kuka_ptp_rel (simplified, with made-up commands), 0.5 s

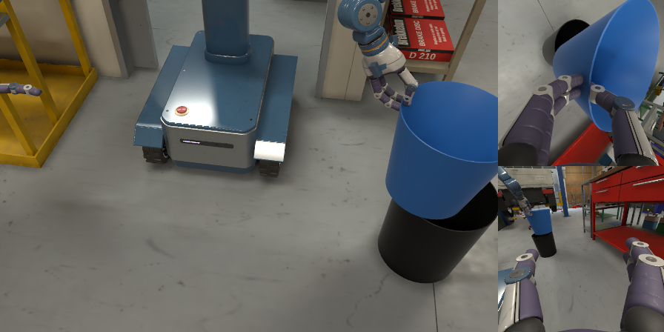R joints 78 34 32 84 -101 -43, 620 -347 575, 36 93 -7, 93 -36 -3, 126, tips 0 -75 146, 12 74 147, -12 74 147. L joints 141 53 117 65 60 124, 444 522 569, 11 56 -82, 40 73 55, 0, tips 0 11 146, 12 -4 146, -12 -7 147. Torso joints 415. Camera 1251 294 1202, -66 -10 -75, -15 99 0

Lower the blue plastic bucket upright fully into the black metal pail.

R: PTP_REL {A1 0.12, A2 0.02, A3 0.19, A4 -0.09, A5 0.04, A6 -0.10}
L: PTP_REL {A1 -3.01, A2 3.19, A3 -10.79, A4 6.10, A5 -0.30, A6 -3.08}
L: GRIP(0.5)
L: SET_index({index_x 0.0, index_y -0.9, index_z 0.9})
